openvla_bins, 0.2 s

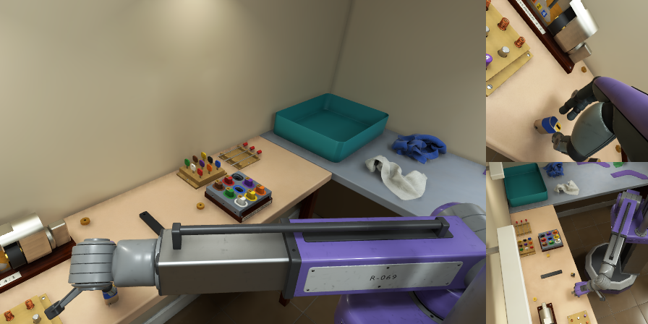R -296 264 693, 11 73 67, -67 -45 59, 28, tips 15 26 122, 24 69 123, 6 69 123, -9 31 78, -18 32 70. Base. Camera 684, 8 -84 -54

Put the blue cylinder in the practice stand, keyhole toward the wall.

127 135 134 127 137 134 51 128 130 128 128 125 128 128 126 128 128 128 128 128 128 128 128 128 128
